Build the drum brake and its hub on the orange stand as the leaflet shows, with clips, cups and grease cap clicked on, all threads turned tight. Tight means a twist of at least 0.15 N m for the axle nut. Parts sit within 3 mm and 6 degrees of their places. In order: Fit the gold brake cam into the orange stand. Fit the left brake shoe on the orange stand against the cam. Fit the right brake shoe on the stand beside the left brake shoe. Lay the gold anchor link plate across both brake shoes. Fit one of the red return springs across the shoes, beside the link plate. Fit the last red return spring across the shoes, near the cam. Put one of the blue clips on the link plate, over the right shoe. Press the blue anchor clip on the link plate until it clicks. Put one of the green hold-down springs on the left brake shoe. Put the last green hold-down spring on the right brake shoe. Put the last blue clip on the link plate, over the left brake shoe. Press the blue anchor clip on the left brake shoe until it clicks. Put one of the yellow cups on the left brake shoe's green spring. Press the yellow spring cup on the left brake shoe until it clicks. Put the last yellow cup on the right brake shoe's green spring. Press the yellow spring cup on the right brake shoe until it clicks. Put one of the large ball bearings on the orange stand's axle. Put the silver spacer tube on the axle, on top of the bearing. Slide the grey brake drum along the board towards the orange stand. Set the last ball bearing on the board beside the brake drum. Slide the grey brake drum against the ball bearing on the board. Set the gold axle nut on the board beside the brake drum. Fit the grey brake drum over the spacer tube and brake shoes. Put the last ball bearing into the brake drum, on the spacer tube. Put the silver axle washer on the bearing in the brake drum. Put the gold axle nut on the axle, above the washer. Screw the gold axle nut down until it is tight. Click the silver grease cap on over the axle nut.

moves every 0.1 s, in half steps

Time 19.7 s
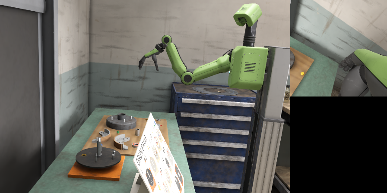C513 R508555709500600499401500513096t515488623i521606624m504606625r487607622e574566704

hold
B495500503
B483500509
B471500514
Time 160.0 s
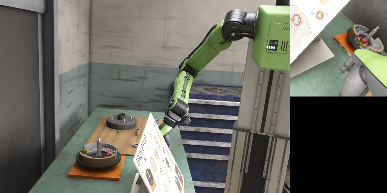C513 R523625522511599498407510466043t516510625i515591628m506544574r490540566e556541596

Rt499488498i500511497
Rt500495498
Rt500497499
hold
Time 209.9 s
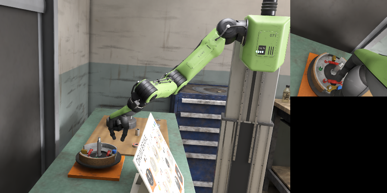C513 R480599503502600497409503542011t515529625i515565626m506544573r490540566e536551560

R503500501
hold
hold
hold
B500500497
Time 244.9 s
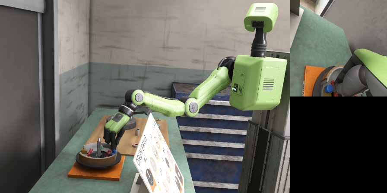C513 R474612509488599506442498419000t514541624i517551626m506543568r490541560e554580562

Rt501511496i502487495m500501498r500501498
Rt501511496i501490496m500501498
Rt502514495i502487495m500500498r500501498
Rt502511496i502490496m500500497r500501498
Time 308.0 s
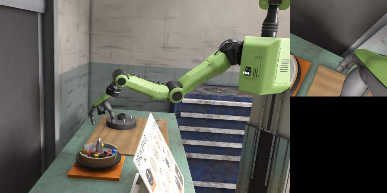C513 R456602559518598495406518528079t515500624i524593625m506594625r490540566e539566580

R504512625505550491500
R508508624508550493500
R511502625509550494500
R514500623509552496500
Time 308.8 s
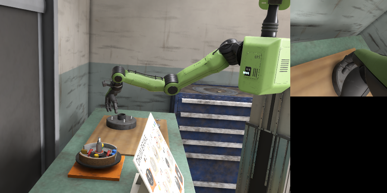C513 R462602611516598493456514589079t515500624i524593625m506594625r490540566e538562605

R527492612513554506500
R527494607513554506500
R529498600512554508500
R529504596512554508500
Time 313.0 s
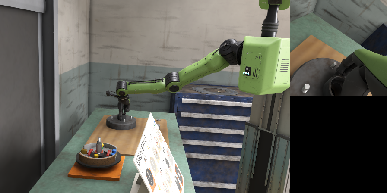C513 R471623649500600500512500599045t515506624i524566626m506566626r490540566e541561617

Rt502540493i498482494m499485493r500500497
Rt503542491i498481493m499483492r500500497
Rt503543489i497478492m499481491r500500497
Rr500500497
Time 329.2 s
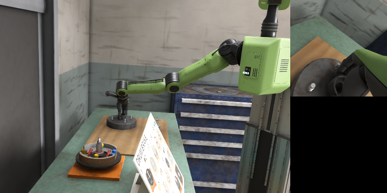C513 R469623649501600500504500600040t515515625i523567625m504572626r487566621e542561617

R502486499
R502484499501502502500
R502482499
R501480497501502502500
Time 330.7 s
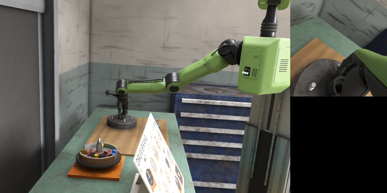C513 R469621649501600501506499600039t516515625i523566625m504572626r487566621e542561618

R501482497
hold
R506490498t497534489i500486495r501490497
R507500495t499520492i500490497m500488498r500494498
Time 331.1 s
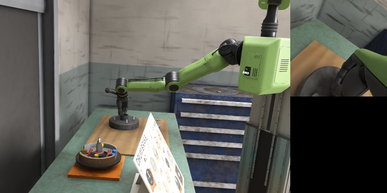C513 R469619649500600501507499600000t519541619i520552621m505561622r488565621e542560618

Ri500487496
Rt501517492i499484494m500491498r500497500
Rt501518491i499482493m500490497r500498500
R505506491t501517492i496484494m500490497
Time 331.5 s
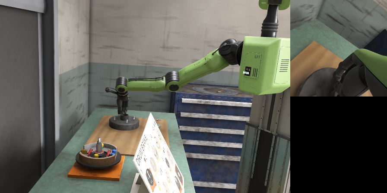C513 R469618650500600501507499600000t517546619i525550623m505557623r488561620e541560618

R505490491501502497500t502507498i495490497m500491498
R505478491501506497500t501485508i499511503m499502502r499498501
R506482493t502486507i499511502
Rm500504501
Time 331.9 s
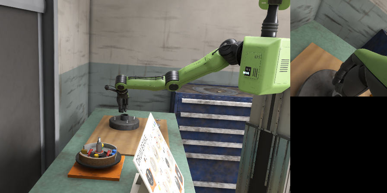C513 R469614648501600502509498600000t514541623i522555625m504557626r487559621e541559619

hold
R501504502
Rt500499500
hold
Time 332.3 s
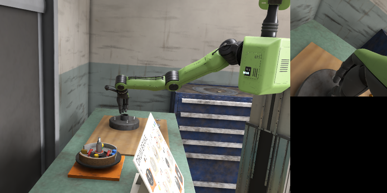C513 R469614649501600501509499600008t515536624i521558625m504559626r487559621e541559619

hold
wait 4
R502500499
Rt500498501i500503501
Rt499487502i500516503m500509501r501495497
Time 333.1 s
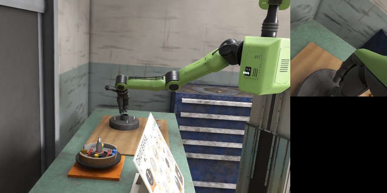C513 R470615649501600501509498600011t515534625i521561626m504559626r487559621e541559619

Rt500471502i501529502m500525503r502482481
Rt500461499i502539498m501535502r503480463
Rt501466497i502530497m502534499r501489455
Ri501517496m502524496r500500471
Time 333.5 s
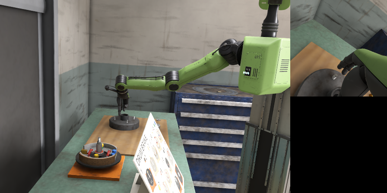C513 R470615649501600501509498600086t515496625i523600626m505594628r490537583e541559619

Rm501512497r500501487
Rr500500494
Rt500502501i500501500m500499500r500501495
R502502499500504500500t500509501i500494500m500490500r500501497
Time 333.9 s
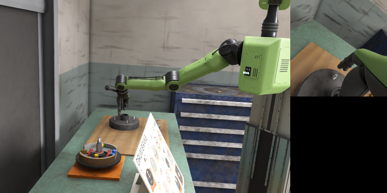C513 R470615649501600501510498600096t515489624i523602626m506605625r490540567e541559619

R506506500498510501500t500510501i500492500m500488500
R510506498498516501500t500506502i500499500m500498500
R510504498499518503500t500517503i500495501m500494501r500500498
R510504498499518503500t500499500i500498500m500497500r501500500
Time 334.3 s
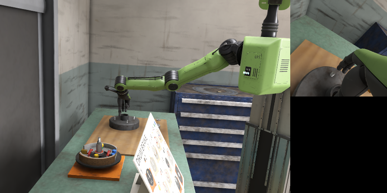C513 R471616648500600500519500598080t515501627i523596626m506597626r490540566e540559618

R512504497498518501500i500499499
R513502499500518500500t500493498i501501499r500500501
R512502497500516500500t500500499
R512502497500516500500
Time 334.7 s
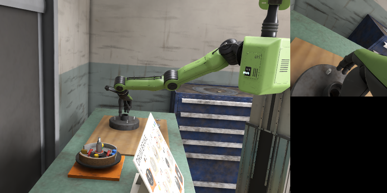C513 R474617648500600500532500595080t515499625i524594626m506593625r490540566e539558616

R512502497500516500500t500510501i499494500m500494500r500500499
R512502497500516500500t500522500i499488500m500488499r500500497
R511504496500516500500t500498500i500502500m500502500r500500501
R509506496500510500500t499492499r500500501
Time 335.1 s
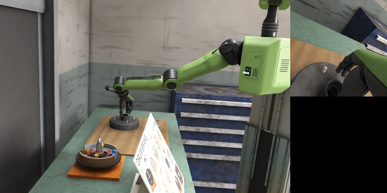C513 R476617647499600500544500590063t516509626i523586626m506586625r490540565e538557615

R508512499t499489498
R503518501500494500500t500496499
R498518501500488500500
R498518501500488500500t500501500
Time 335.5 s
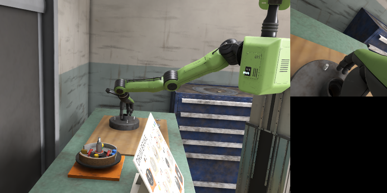C513 R476621647500600500540500592080t515499624i524594626m506594625r490540566e539558615

R500518500500490500500
R500512500500492500500
hold
R500500500
Rt500502500m500499500
Rt500506500i500496500m500495500
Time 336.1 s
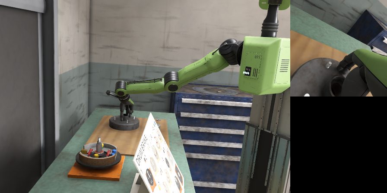C513 R476623647500600500536500593078t515501624i524594626m506594625r490540566e540560615

hold
Rt500506500m500495500
Rt500506500i500496500m500495500
Rt500501500m500495500
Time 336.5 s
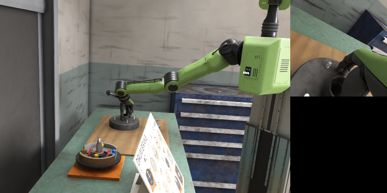C513 R476623647500600500536500593068t515506624i524589626m506588625r490540566e540560615

Ri500496500m500495500
Rt500499500i500496500m500495500
Ri500496500m500495500
Ri500496500m500495500
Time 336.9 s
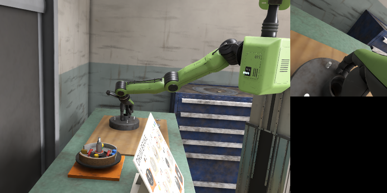C513 R476623648500600500536500593063t515505624i524584626m506582625r490540566e540560615

Ri500496500m500495500
Ri500495500m500495500
Ri500495500m500495500
Ri500495500m501495500
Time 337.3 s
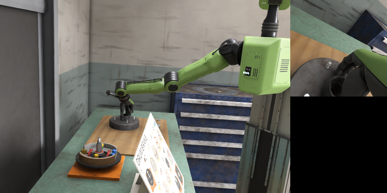C513 R476623648500600500536500593057t515505624i524579626m506575625r490540566e540560615

Ri500494500m501495500
Ri500494500m500495500
Ri500494500m500495500
Ri500494500m500495500
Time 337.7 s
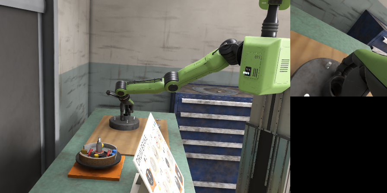C513 R476623648500600500536500593051t515505624i524572626m506569625r490540566e540560615

Ri500494499m500495500
Ri500493499m500495500
Ri500494500m500499500
hold
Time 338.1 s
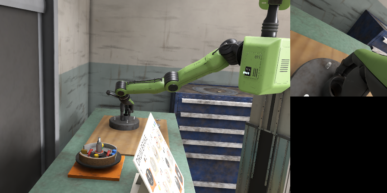C513 R477623648500600500536500593046t515504624i524565625m507565626r490540566e540560615

Rt500513500i499498499m500495498
Rt501528497i498491496m499488495r500500497
Rt503541493i497484494m499482492
Rt503541491i498482493m499481491r500500497
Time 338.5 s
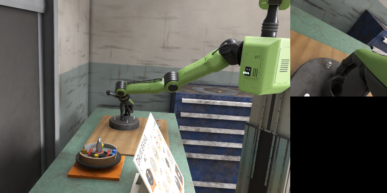C513 R476623647500600500536500593042t515508624i523565625m506565625r490540564e540560615

R500500500t504542490i498480493m499479490r500500497
Rm498479491
Rr500500497
Rr500501497
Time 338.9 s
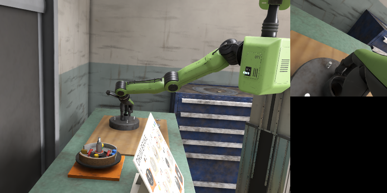C513 R476623647500600500536500593041t514509624i525564625m504565625r490540560e540560615

hold
hold
R502498499500502500500m502479490r500501498
hold
R502496499
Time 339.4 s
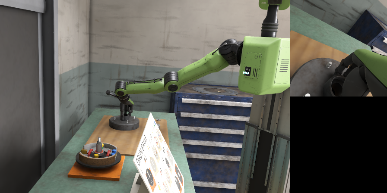C513 R476623647500600500536500593041t514509624i525564625m503564625r490542557e540560615

R502492499500502500500r500501499
R503490501
R503488501500502500500
R502486499
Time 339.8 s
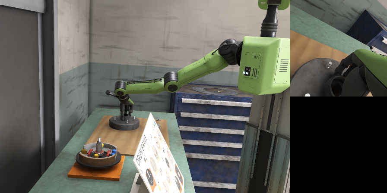C513 R476623647501600500537499593041t514509624i526564625m503564626r490543556e540560615

R500486500i495480492
R500484500501502502500
hold
R499482498
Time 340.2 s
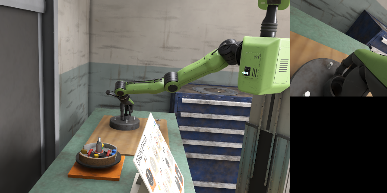C513 R477623648501600501537499593041t515509624i524565625m502564626r490543556e540560615

hold
R499482498
hold
R499484498t501541490i497479492m503479489
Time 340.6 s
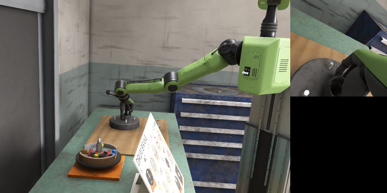C513 R476622648501600501538499593041t516509624i524565625m503564626r490543556e540560615

R499484498
R499484498
R501484497500502500500t500542490m498480490
hold
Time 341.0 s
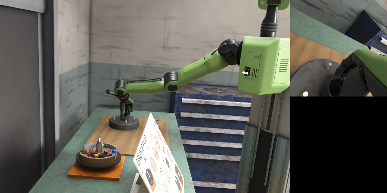C513 R476622648501600501538499592042t516508624i524565625m507564626r490543556e540560615

R499486498
hold
Rm501479489
hold
hold
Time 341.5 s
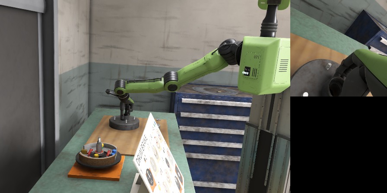C513 R476621648501600501538499592042t515508624i524565625m509565626r490543556e540559615

Rm497480490
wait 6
Rt504542490m497479490
hold
hold
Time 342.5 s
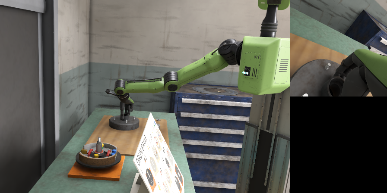C513 R476621648501600501538499592042t514508624i523565625m507565626r490543556e540559615

hold
hold
R501494497
R501498497500498500500t503531495i498484495m498483492
R501498497t501511500i499495499m499494498
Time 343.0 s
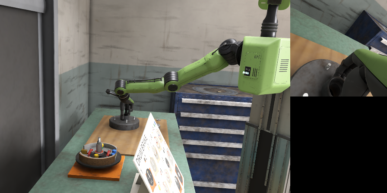C513 R476621648501600501537499593042t514508624i524565625m506565626r490543556e540560615

Rt500499500i500501500m500501500
Rt500498500i500502500m501502500
Rt500498500i500503500m501503500
Rt500497500i500504500m501504500
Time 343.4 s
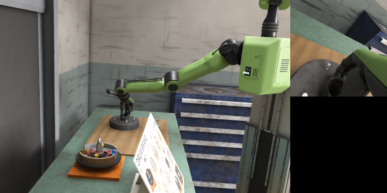C513 R477621648501600501537499593049t514505624i524569626m507568627r490543556e540559615

Rt500495499i500515500m500517499r500498504
Rt501493500i500519500m499521499r500497506
Rt501498500m499515499r500498508
Rt500504500
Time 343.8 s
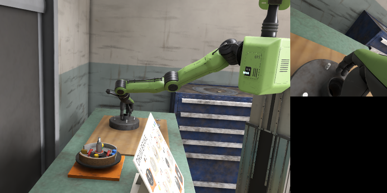C513 R477621648501600501537499593073t515500624i524587626m507588626r490540563e540559615

R500500500500502500500t500506500r500500504
R501506502498504501500
R501512502499506503500
Rt500501500
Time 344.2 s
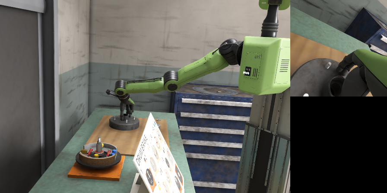C513 R477623648500600500540500592069t515504624i524588626m507588626r490540566e539559615

R500502500
hold
Rt500506500i500496500m500495500
hold
Rt500501500i500496500m500495500
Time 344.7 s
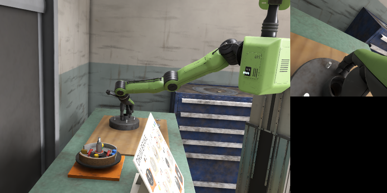C513 R476623648499600500540500592063t515507624i524585626m507584626r490540566e539559614

R503500501i500496500m500495500
Rt500499500i500496500m500495500
Ri500495500m500494500
Ri500495500m500494500
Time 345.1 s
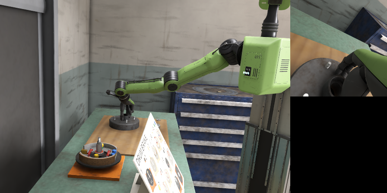C513 R477623648500600500540500592059t515505624i524579626m507577626r490540566e539559614

Ri500495500m500494500
Ri500494500m500494500
Ri500494500m500494500
Ri500494500m500494500
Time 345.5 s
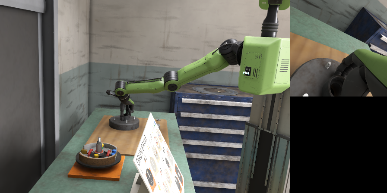C513 R477623648500600500540500592051t515505624i524572626m507570626r490540566e539559615

Ri500494500m500494500
Ri500494500m500494500
Ri500494500m500494500
Ri500494499m500499499
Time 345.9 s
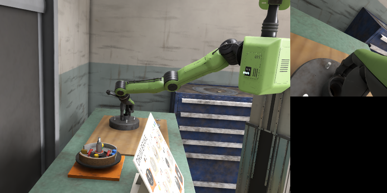C513 R477623648500600500540500591046t515504624i524566626m507565626r490540566e539559615

Rt500510500i499496499m499496498
R499500498t501526498i498491497m499490495r500501498
Rt503540493i498484494m499483492r500500497
Rt503542491i498481493m499481491r500500497
Rt504543490i497479492m499479491r500500497
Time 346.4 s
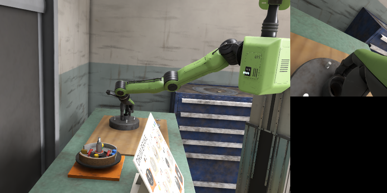C513 R477623648500600500540500592042t515507624i525564625m506564625r490540563e539559614

Rr500500497
Rt503539492i496481493m499481492r500500497
Rt502531495i497485495m499484494r500501497
Rr500501497
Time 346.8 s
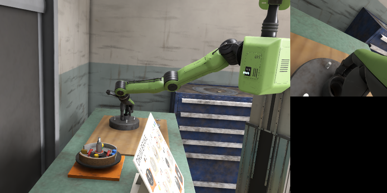C513 R477623648499600500540500592042t514507624i524565625m505563626r490541559e539559615

Rt503535493i498483494m500483492r500501497
Rt504539492i498481493m500481491r500501498
hold
Rt503540492r500501499
hold
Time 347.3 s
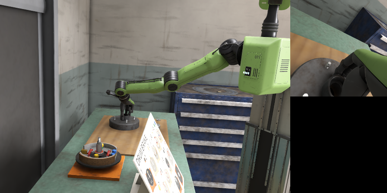C513 R477623648500600500540500592042t515507624i525564625m507563626r490543556e539559615

Rt502532495i496485495m499485493r500501499
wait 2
Rm499485494
hold
R499502503t503534494i498484494m498484493
R500502504
R502502506t503537493i497482494m499483492
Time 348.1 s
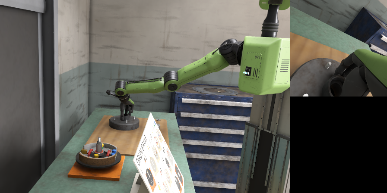C513 R477623648499600500540500592042t514507624i525564625m505563626r490543555e539559614

R503504507t504541491i496481493m500481491
Rt504544490i496480493
R502502506i497481493
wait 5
R501500502
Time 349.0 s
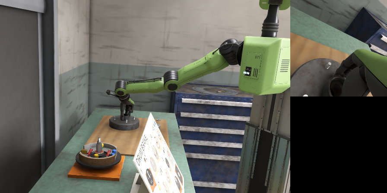C513 R477623648499600500540500592042t514506624i523563625m507562625r490543555e539559615

R499498498
hold
R500498500500498500500
hold
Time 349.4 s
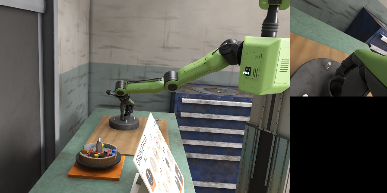C513 R477623648500600500540500592042t515506624i523563625m507562625r490543555e539559615

R500498500
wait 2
R500496500
R500494500500502500500
R500492500
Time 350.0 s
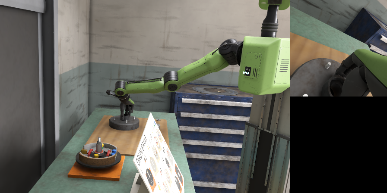C513 R477623648500600500540500592042t515506624i523563626m507563626r490543555e539559615

R500490500
hold
R500488500
hold
R500486500
R500486500500502500500
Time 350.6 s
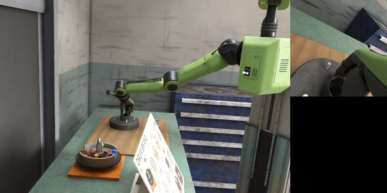C513 R477623648501600501540499591042t515506624i523564626m507563626r490543555e539559615

R500486500
hold
R497484499
hold
